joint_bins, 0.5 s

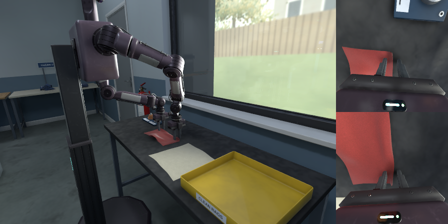R joints 65 22 -115 69 -50 -10 49, 455 -148 14, 0 0 -100, 100 -1 0, 28. L joints 8 -8 -22 67 19 -77 94, 457 59 14, -1 0 -100, 100 -1 -1, 28. Torso joints 911. Base. Camera -190 -1076 526, 51 81 -28, 84 -54 -5

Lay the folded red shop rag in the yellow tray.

127 128 128 127 128 129 127 0 127 128 127 128 129 129 128 0 128 128 128 128
